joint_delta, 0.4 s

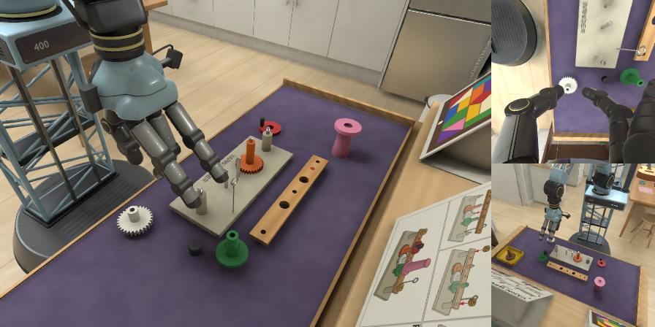R joints 25 28 6 114 -4 38 -12, 617 -200 943, 1 0 -100, 100 -8 1, 31, tips 0 -29 176, 30 125 157, 0 26 178, -30 124 157. Torso joints 491. Camera 934 -464 1277, -35 67 -65, 87 49 4

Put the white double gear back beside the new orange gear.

R532539491507494456465499t500500500i500500500m500500500r500499500
